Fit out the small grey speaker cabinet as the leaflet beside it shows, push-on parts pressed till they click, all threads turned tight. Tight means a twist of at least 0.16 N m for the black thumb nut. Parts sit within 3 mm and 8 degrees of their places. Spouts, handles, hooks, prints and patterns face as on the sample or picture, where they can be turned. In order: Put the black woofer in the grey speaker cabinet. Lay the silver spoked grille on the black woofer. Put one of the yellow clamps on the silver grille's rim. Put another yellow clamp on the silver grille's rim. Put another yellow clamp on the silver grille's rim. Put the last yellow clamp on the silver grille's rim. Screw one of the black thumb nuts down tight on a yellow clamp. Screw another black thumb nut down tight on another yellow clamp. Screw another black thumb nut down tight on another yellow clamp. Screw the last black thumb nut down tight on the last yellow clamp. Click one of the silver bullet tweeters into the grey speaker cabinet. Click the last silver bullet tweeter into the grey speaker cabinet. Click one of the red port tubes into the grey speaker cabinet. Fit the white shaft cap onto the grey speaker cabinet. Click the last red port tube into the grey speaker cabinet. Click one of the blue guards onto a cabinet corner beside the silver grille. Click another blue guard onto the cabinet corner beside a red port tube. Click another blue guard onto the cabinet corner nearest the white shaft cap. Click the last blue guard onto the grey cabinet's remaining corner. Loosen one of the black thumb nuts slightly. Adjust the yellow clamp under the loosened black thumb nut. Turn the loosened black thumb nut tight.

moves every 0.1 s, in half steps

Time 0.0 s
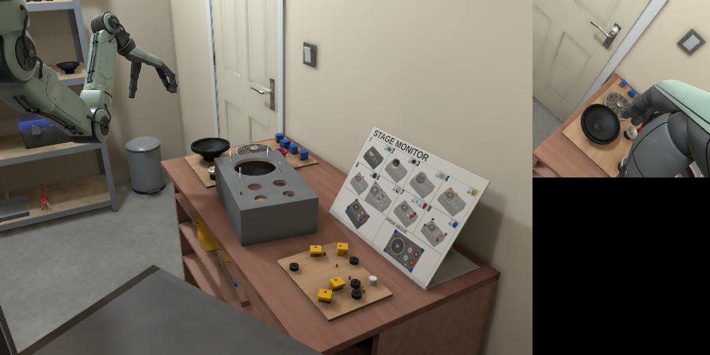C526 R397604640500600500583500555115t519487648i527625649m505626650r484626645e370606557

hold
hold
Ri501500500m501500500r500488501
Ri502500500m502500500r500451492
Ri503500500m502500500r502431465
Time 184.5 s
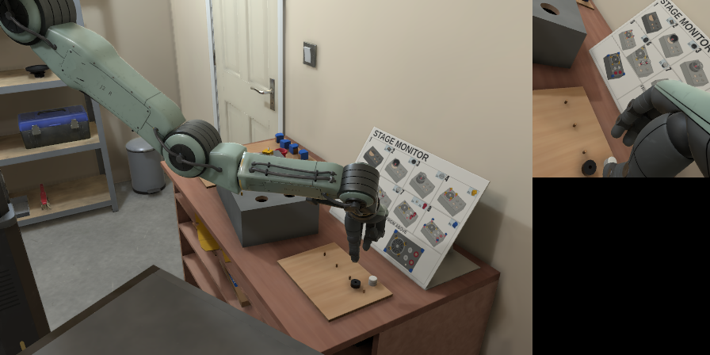C526 R550655471501600500545500590035t519529649i531583650m508583650r487548579e459587467

R500548500e503536499
R500542500e503538499
R500538500e500540500
R500536500e500540500
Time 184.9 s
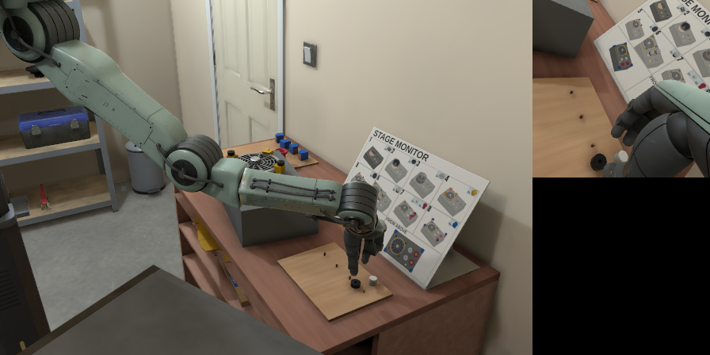C526 R550665471501600500545500590035t519529649i531583650m508583650r487548579e459595467

R500538500e500540500
R500534500e500540500
R500522500e499538502
hold
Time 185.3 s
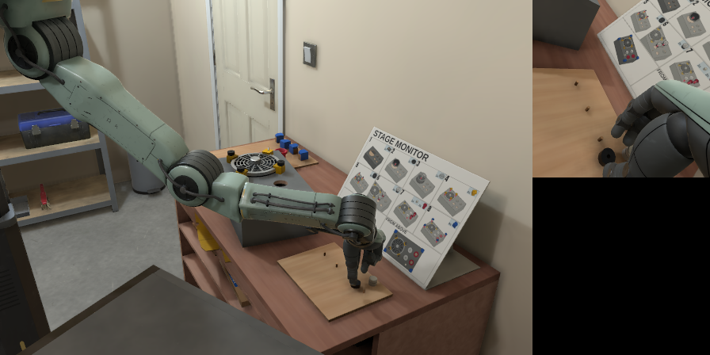C526 R550671471501600500545500590035t519529649i531583650m508583650r487548579e459604467

hold
hold
hold
hold
R500510500
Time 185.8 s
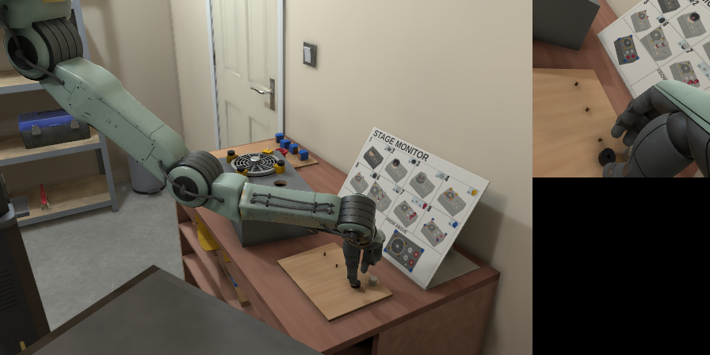C526 R550671471501600500545500590035t519529649i531583650m508583650r487548579e459605467

R499520502501500503500
R499526502
R500526500t500502500i500497500m500498500
R500522500t500501500i500498500m500499500
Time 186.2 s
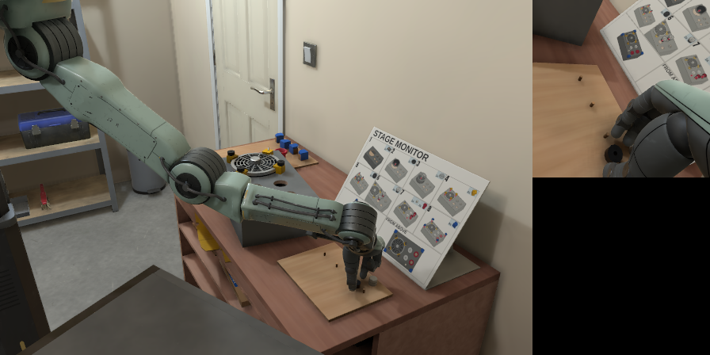C526 R550676471499600500544500590033t519530649i531582650m508582650r487548579e461602467

R500516500t501505499i500497499m500497499r500500499
Rt501509498i500495499m500495499r500500497
Rt501511497i499494498m500494498r500500496
Rt500509498i499495499r500500496
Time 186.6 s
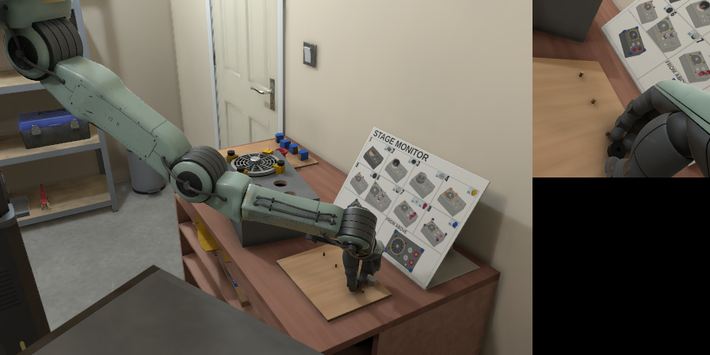C526 R550678471499600500545500589020t520538647i530577649m508577649r487548577e461602467

Rt500503500i500497500m500499500r500500497
R500500500t500500501i500498500r500500497
Rt500498501i500499500r500501497
Rt500501500i500498500r500501497
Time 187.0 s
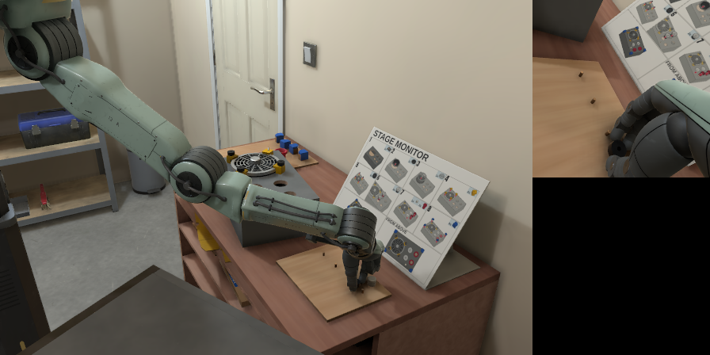C526 R550678471500600500545500589019t520538648i530576649m508576649r487549572e461602467

Rm500499500r500501498
Rr500501499
Rt501502500
Rt501504499i500497499m500498500r500501499
Rt501506499r500501498
Rt501504499m500499500
Rt501502500i500499500
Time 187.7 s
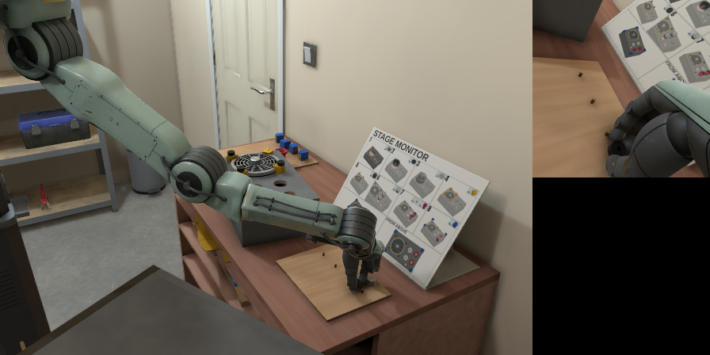C526 R550678471500600500545500589017t520539648i531575649m508575649r487551569e461602467

Rt501503499i499498499
Rt501505499i499497500
Rt501504499r500501499
Rt501505499
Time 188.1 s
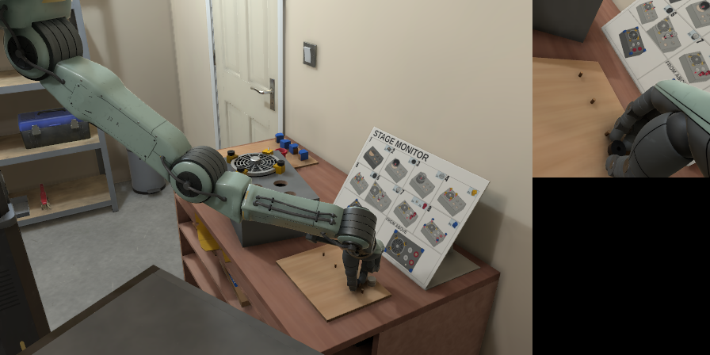C526 R550678471500600500545500590017t520539648i530575650m508575649r487552568e461602467

R500500500t501506498i500496499m500498499
R500486500t501507498m500497499
R500468504t501505498m500498499
R504452524500496500500t501505499
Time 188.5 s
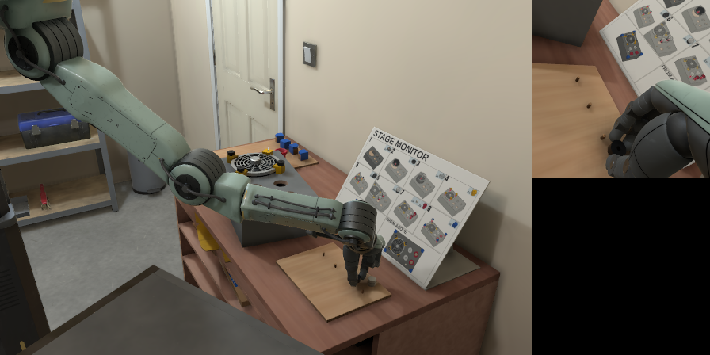C526 R550673472500600500544500590016t520540647i531575650m508575649r487552568e460603467

R507446549500490500500m500498500
R512452573500482500500
R510462591500478500500t501506499i499496499
R508466599500478500500
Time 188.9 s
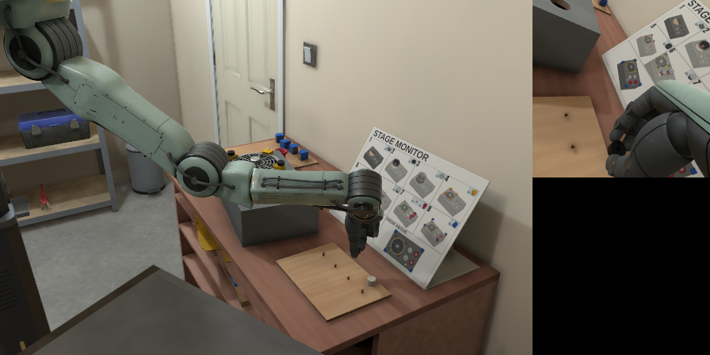C526 R552663489500600500532500595016t520540648i531575650m508574649r487552567e463602474

R502468600500476500500i499495499
R498468599502474501500
R495470600502474501500m500497499
R490472600500474500500
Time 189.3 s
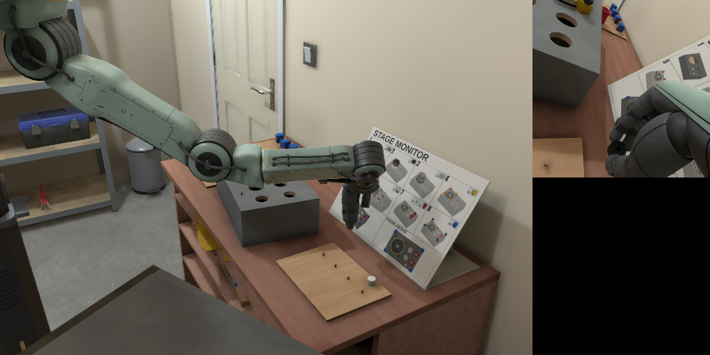C526 R551657511500600500513500599016t520539648i531575650m508574649r487552567e467599484

R486472599500474500500
R483472600502472501500
R480474598502472501500
R474474596502472501500
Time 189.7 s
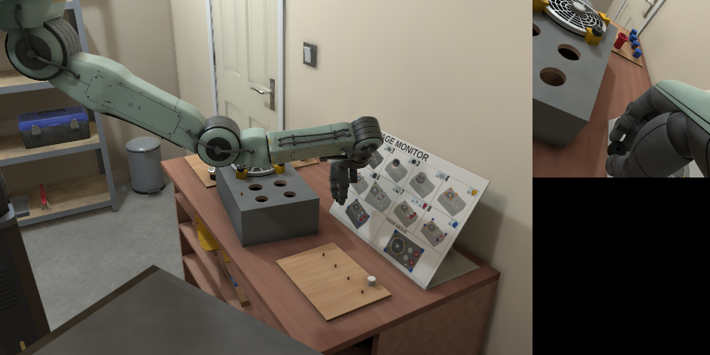C526 R547651533500600500491500600016t520539648i531575650m508574649r487552568e470595496

R472474595500472500500t501508498
R466476597500472500500
R465476596502472501500
R461476594502470501500
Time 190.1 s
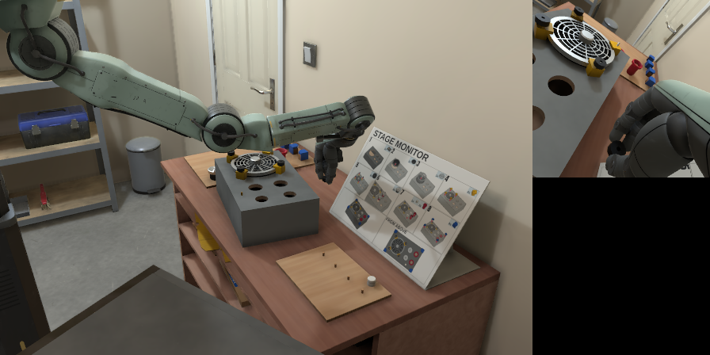C526 R540646555500600500470500595016t520540648i531575650m508574649r487552567e470591508

R456476590500472500500
R452478590500472500500
R450480589502472501500
R447480587502472501500
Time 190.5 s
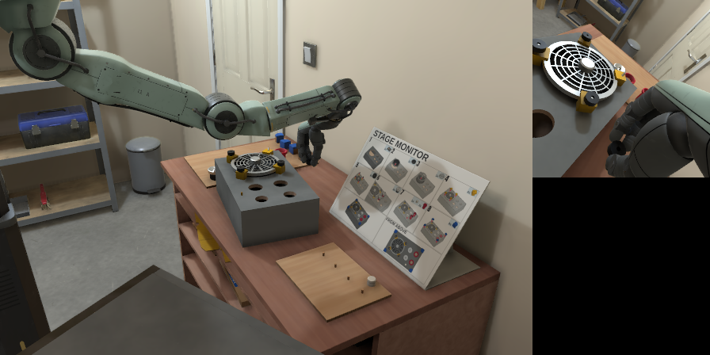C526 R529641574500600500450500586016t520540648i531575650m508574649r487552567e469588520

R443482585502474501500
R440482583500474500500
R436484581500474500500
R431486577502476501500
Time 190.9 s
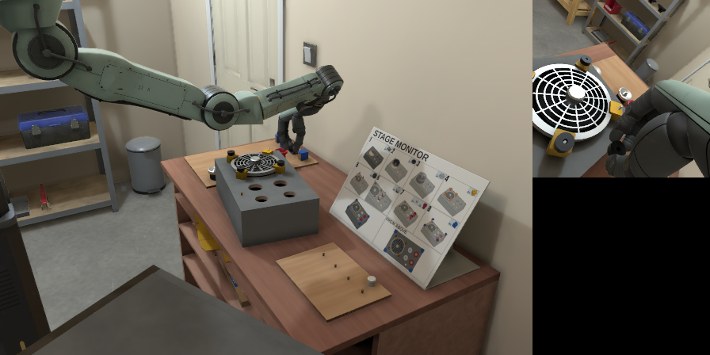C526 R516637593500600500433500575016t520540648i531575650m508574649r487552567e465586532

R429490574502478501500
R429494566499480502500
R434500558499482502500
R453512539502486501500
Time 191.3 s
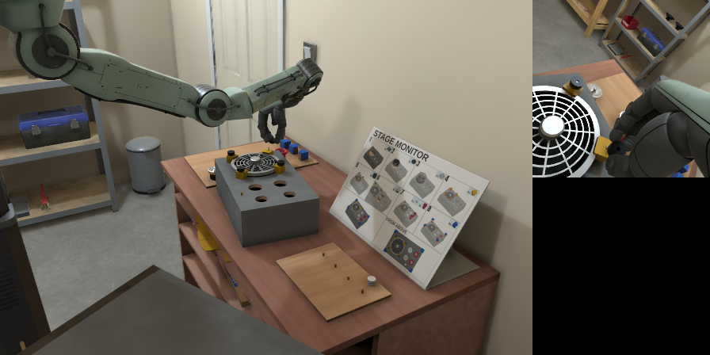C526 R501637607500600499423500564016t520540648i531575650m508574649r487552567e458588542

R474520519502492501500
R492514505
hold
R501500498
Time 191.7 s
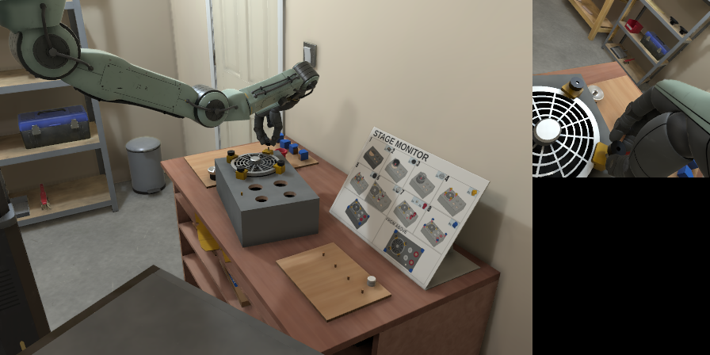C526 R499639608500600500422500562016t520540648i531575650m508574649r487552567e457588543

hold
hold
R500504500499498502500t502507498i499495498m500499500
R500510500
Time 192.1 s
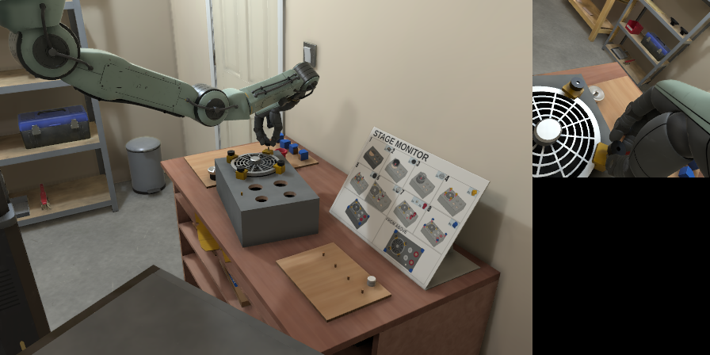C526 R499640608499600499421499562016t520540648i531575650m508574650r487552567e457588543

R502510501499498502500
R500510500
R500508500
R498512499
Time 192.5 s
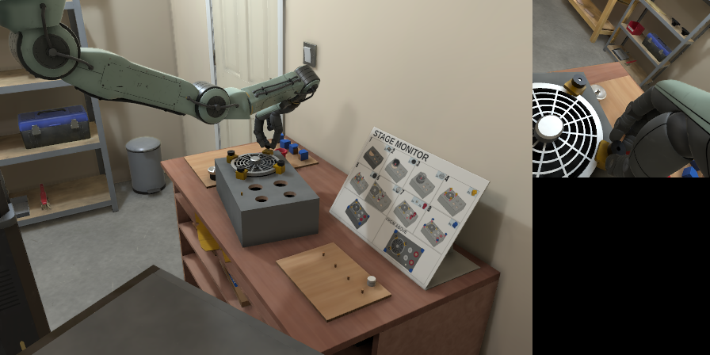C526 R499642608498600499421499561016t521540648i531575650m508574650r487552567e458586544

R500510500
R499510502
hold
R499506502t501509497i499494499m500498499
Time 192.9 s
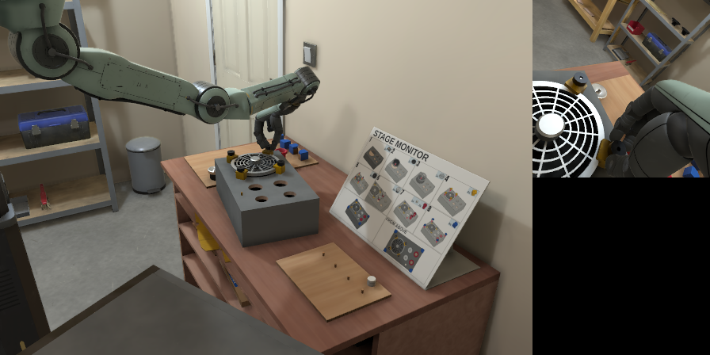C526 R499643608498600499421499561015t521539648i531574650m508574649r487552567e458586544

Rt501511497m500497499
hold
Rt501508498i499495499m500498500
Rt500503500i500498500m500499500
R499504502t500499500i500501500m500501500
hold
Ri500501500m500502500
R500504500t500499500i500502500m500502500
Rt500497500i500504500m500504500
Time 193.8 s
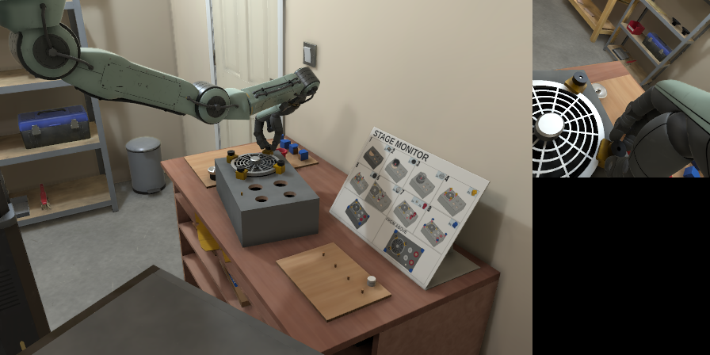C526 R499644608498600499421499561019t521537648i531576650m508575650r487552567e458586544

Rt500493500i500507500m500507500r500499503
R499500502t499493500r500499506
R497496517501500498500t499496500r500499506
R490494527502500497500r500499506
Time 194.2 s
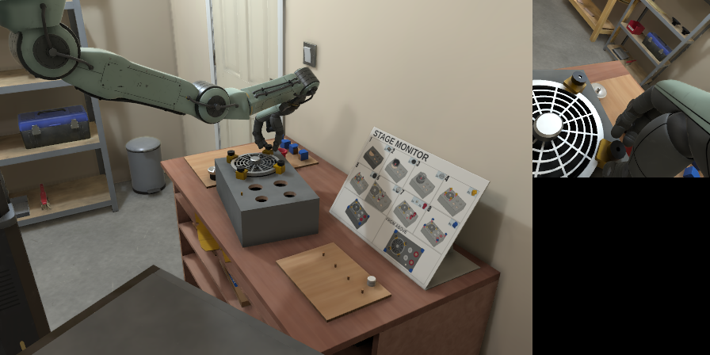C526 R499644610499600499421499561033t520530648i531582650m508582650r487551573e457586545

R486494508r500498505
R481498481t500501500r500498505
R468500476
R459500487
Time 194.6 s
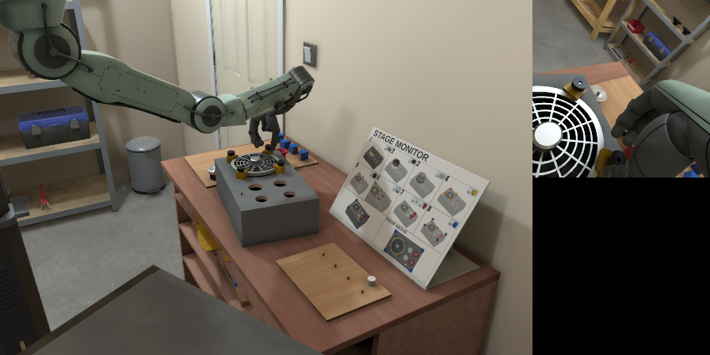C526 R495643608500600500421500561038t518526649i531583650m508582650r487548579e453594542

R460500511500500500500t501505500
R470500531t501505500
R488502539t499505500
R510500541
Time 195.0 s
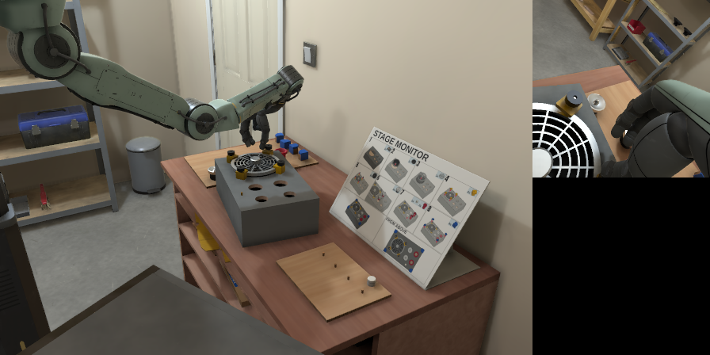C526 R488643613500600500421500561032t522532649i531583650m508582650r487548579e450597544

R528500531
R538500514t497499500
R539500494t497497500
R534498476t498496500
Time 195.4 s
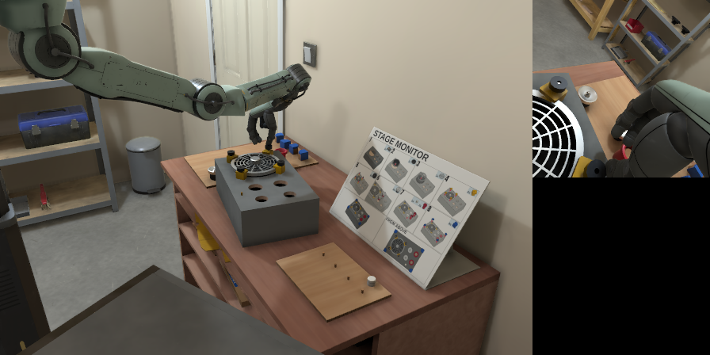C526 R495643617500600500421500561029t518534648i531583650m508582650r487548579e455584548

R518500464t500495500
R499500460t501495500
R479502466t503497500
R464500478t504499500
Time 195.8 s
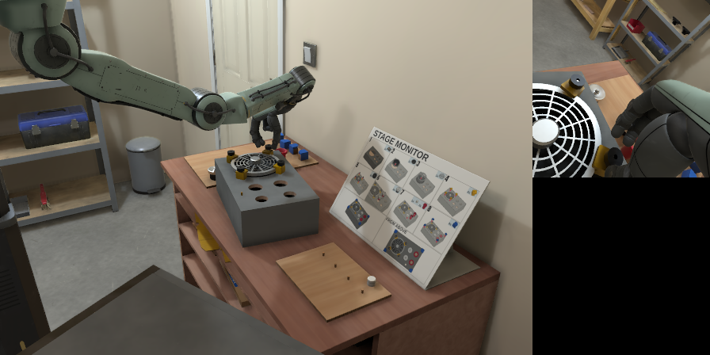C526 R496643609500600500421500561037t516527648i531583650m508582650r487548579e454592543

R459500498t504502500
R461502518
R475502534t501505500
R494500541
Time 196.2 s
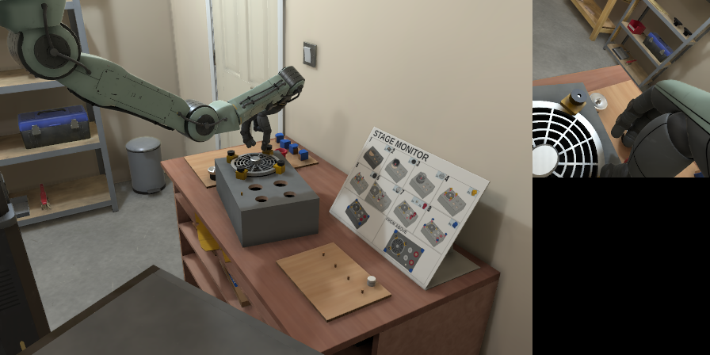C526 R488643611500600500421500561036t523528649i531583650m508582650r487548579e449598543

R515498540t497504500
R532500529t495501500
R540500508
R540500489t496497500
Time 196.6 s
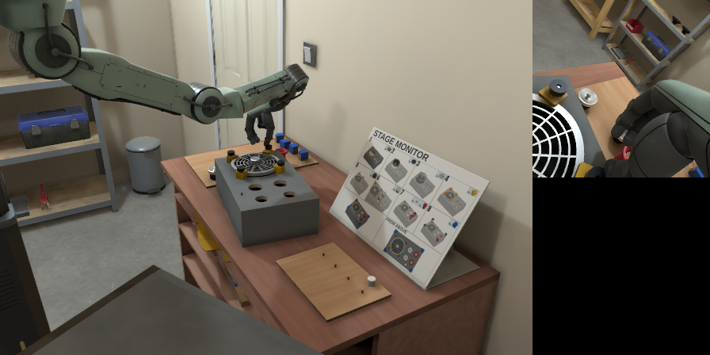C526 R493643617500600500421500561029t520534648i531583650m508582650r487548579e454587548

R529500471t498495500
R514500462t500495500
R494500461t502495501
R475500468t504498501
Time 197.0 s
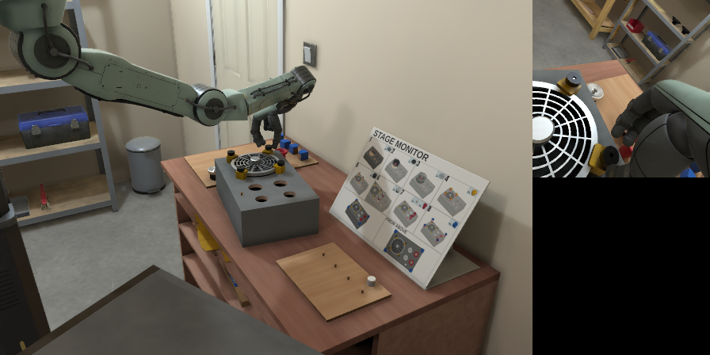C526 R497643610500600500421500561036t516528648i531583650m508582650r487548579e455590544

R463500484t504500501
R457502504t504502500
R466502524t503504499
R480500537t501506499
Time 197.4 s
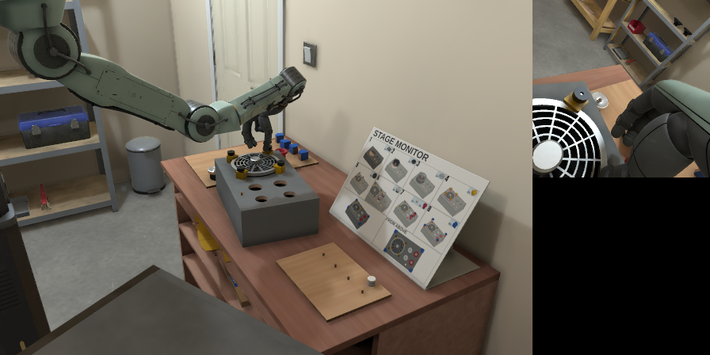C526 R489643610500600500421500561038t522526649i531583650m508582650r487548579e450598543

R501500540t498505499
R521500539t495504499
R536498522t495501500
R542498505t496498500
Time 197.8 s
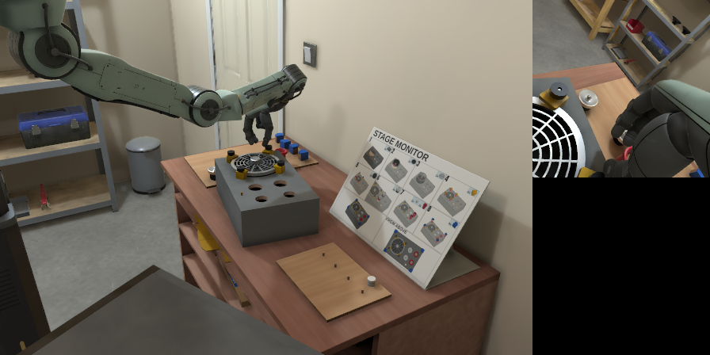C526 R492643617500600500421500561030t520533648i531583650m508582650r487548579e453588548

R537498497t497497501
R528498493t499497501
R518498478t500498501
R513500463t501499500
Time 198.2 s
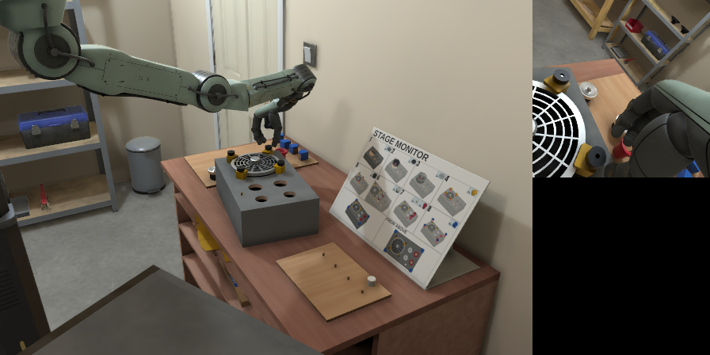C526 R498643615500600500421500561034t518530649i531583650m508582650r487548579e458581548

R504504460
R497506467t501500500
R495504481
hold
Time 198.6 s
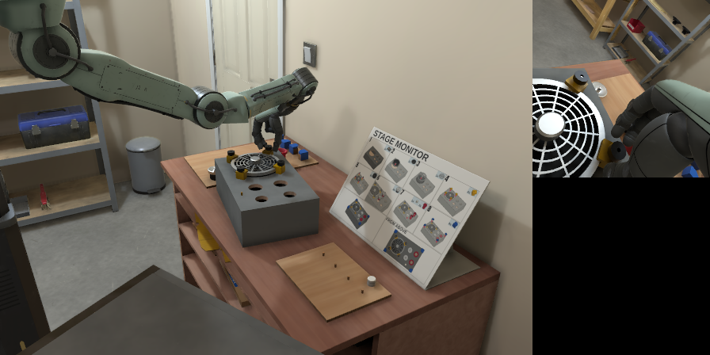C526 R498644608500600500421500561034t519530649i531583650m508582650r487548579e456590543

hold
hold
R498498518
R496496530500502500500
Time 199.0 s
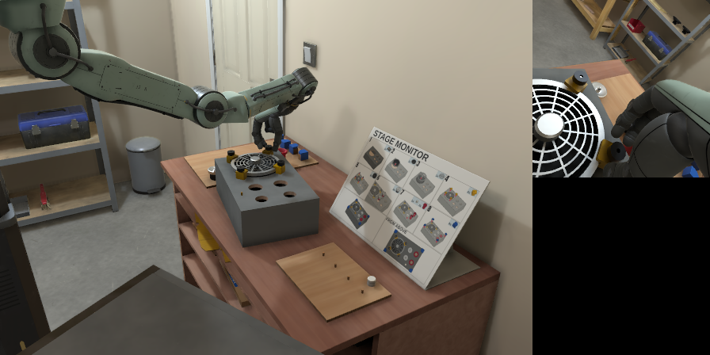C526 R498644609500600500421500561034t519530649i531583650m508582650r487548579e456588544

R489496510
R484498483
R472500476
R463500487t502503499
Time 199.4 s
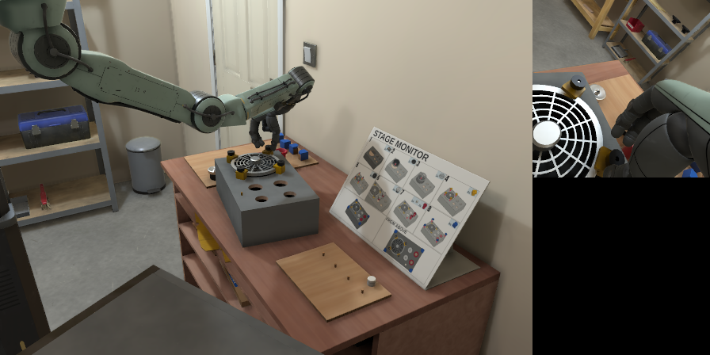C526 R495643608501600500422500562037t518526649i531583650m508582650r487548579e453594542

R463500508t503505499
R467500527t502506499
R482500536t500506499
R501500540t497505499
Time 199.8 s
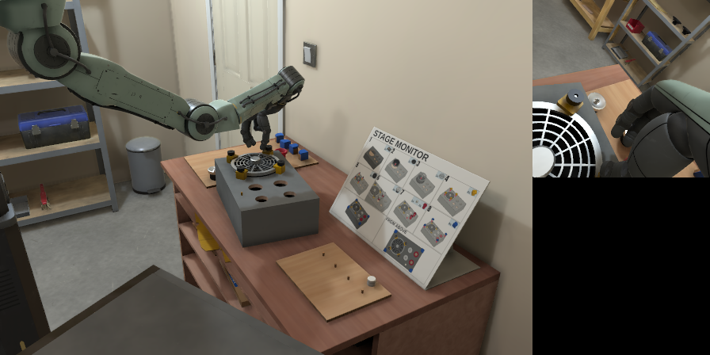C526 R489643612500600500422500562032t524531648i531583650m508582650r487548579e450597544

R521500534t495502500
R532500520t496499500
R537498501t496497500
R534498486t498496500
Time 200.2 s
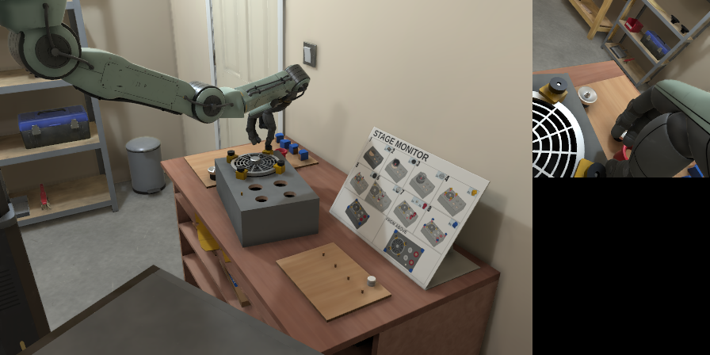C526 R494643617500600500421500562029t518534648i531583650m508582650r487548579e455586548

R524500472500500500500t499495501
R513500463t501495501
R508502465t502496501
R506504471t503498501
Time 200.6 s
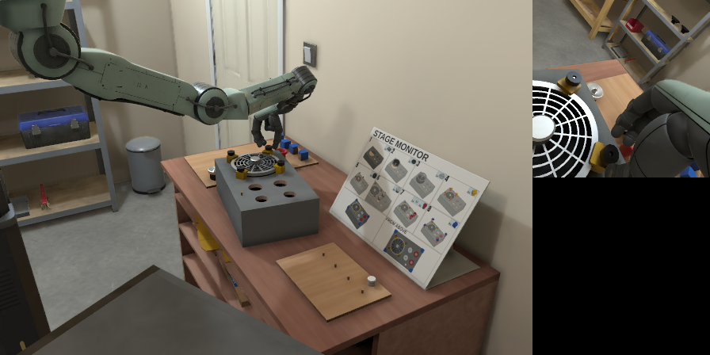C526 R498644610500600500421500562034t518529648i531583650m508582650r487548579e456588544

R505502484t502500500
hold
R500502500
hold
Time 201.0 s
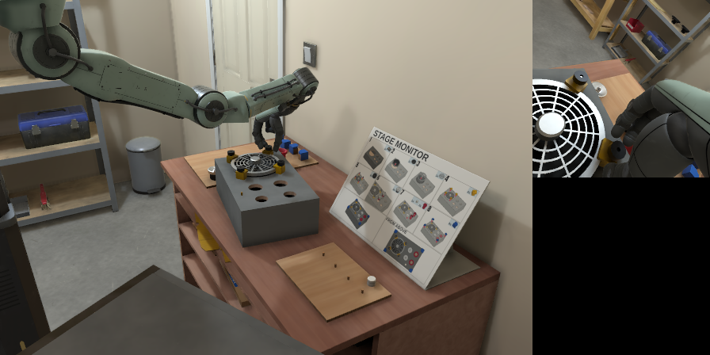C526 R499644608500600500421500562034t519529649i531583650m508582650r487548579e457589543

R498500503
R496496518
R492496528
R488496509
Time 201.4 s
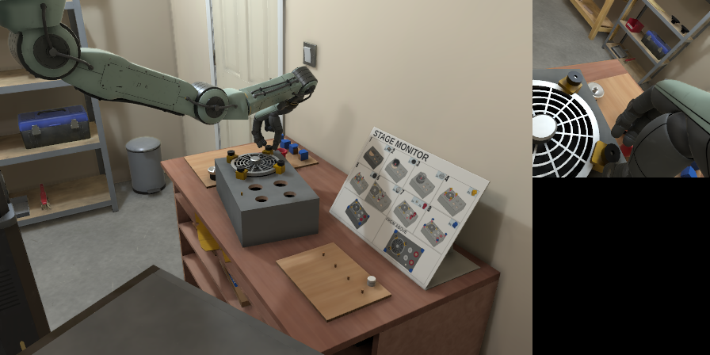C526 R498643611500600500421500562035t519528649i531583650m508582650r487548579e457586545

R480498483t500501500
R467500477t501503500
R460500489t502505500
R462500512t502506500
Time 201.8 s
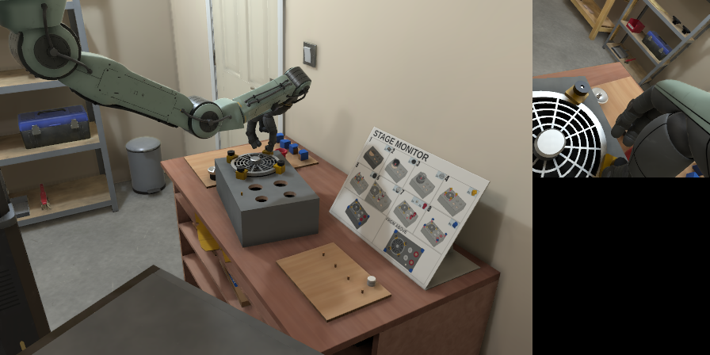C526 R492643608500600500422500562038t520526649i531583650m508582650r487548579e451597542

R469500528t501507499
R476500523t499506499
R487498506t497503499
R502498482t498499500
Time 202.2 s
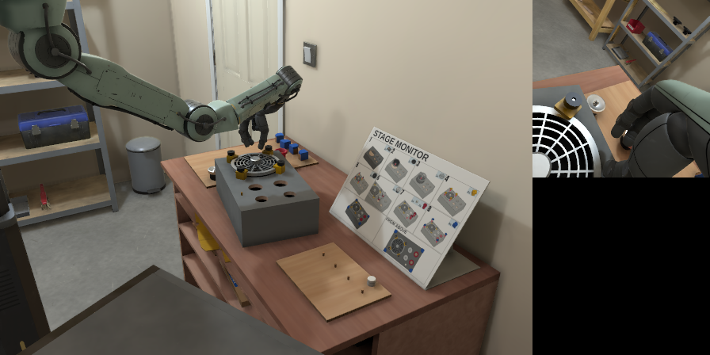C526 R487643612500600499421500562031t520532648i531583650m508582650r487548579e448599543

R517498468t499497500
R529500471
R540502485
R544504501
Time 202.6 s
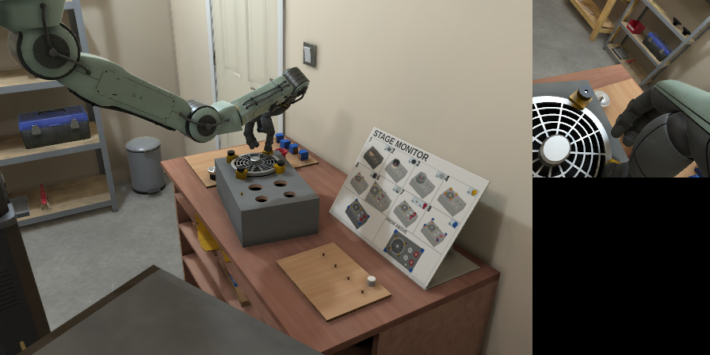C526 R493643606500600500421500562034t519530648i531583650m508582650r487548579e452597541

R540504511
R525502508
hold
hold
